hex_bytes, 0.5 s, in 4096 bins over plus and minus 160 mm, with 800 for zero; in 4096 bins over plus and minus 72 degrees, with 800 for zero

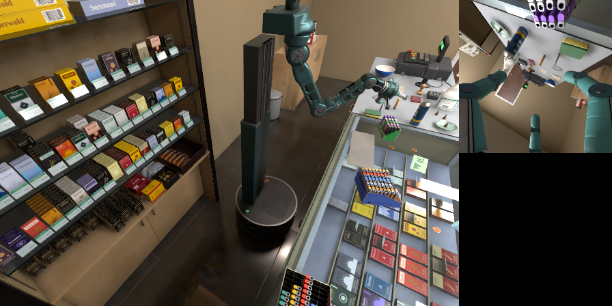R 884 626 1138, 70 50 51, -60 2 80, 109, tips 0 -63 152, 54 31 152, -55 32 153. Base. Camera 1826, -3 67 74, 100 5 0

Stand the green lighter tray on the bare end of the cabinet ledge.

B4662374F870B9348342F800800800800800800800800800800800800
